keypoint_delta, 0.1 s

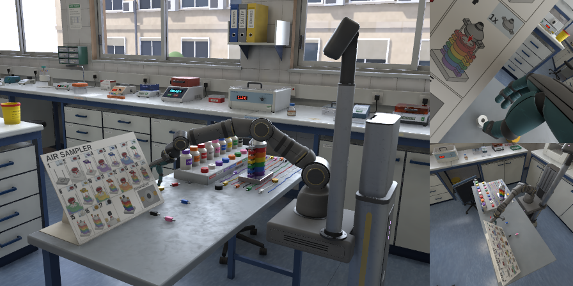R -238 552 1567, -8 99 -13, -85 0 52, 33, tips 13 16 105, 18 62 105, 3 62 106. Base. Camera 606, 0 24 97, 100 -1 0

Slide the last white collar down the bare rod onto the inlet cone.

R499516499503499498496499502t500500500m500500500 B500500500
